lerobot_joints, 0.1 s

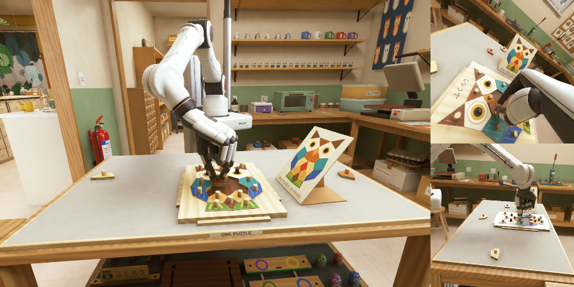R joints 40 51 71 18 79 -137, 636 -305 876, 0 0 -100, 58 82 0, 0, tips 21 52 177, 23 82 178, 10 64 91, -14 59 82, -31 59 74. Torso joints 545. Base. Camera 1107 -564 1119, -85 45 -27, 48 88 -1
{"j1.pos": 39.6, "j2.pos": 51.4, "j3.pos": 71.1, "j4.pos": 18.4, "j5.pos": 79.3, "j6.pos": -136.8, "grip.pos": 0, "thumb_x.pos": 21.4, "thumb_y.pos": 52.0, "thumb_z.pos": 176.8, "index_x.pos": 22.5, "index_y.pos": 81.5, "index_z.pos": 178.3, "middle_x.pos": 9.5, "middle_y.pos": 63.7, "middle_z.pos": 91.5, "ring_x.pos": -14.0, "ring_y.pos": 59.4, "ring_z.pos": 81.8, "little_x.pos": -30.8, "little_y.pos": 58.6, "little_z.pos": 74.2, "t1.pos": 544.7, "forward.pos": 0.0, "left.pos": 0.0, "turn_left.pos": 0.0}

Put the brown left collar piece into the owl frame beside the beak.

{"j1.pos": 39.8, "j2.pos": 51.1, "j3.pos": 71.8, "j4.pos": 18.6, "j5.pos": 78.9, "j6.pos": -136.8, "grip.pos": 0, "thumb_x.pos": 22.4, "thumb_y.pos": 58.8, "thumb_z.pos": 174.8, "index_x.pos": 23.4, "index_y.pos": 74.9, "index_z.pos": 176.4, "middle_x.pos": 9.4, "middle_y.pos": 63.7, "middle_z.pos": 91.3, "ring_x.pos": -14.1, "ring_y.pos": 59.7, "ring_z.pos": 81.5, "little_x.pos": -30.3, "little_y.pos": 58.6, "little_z.pos": 74.3, "t1.pos": 544.7, "forward.pos": -0.1, "left.pos": 0.0, "turn_left.pos": 0.0}
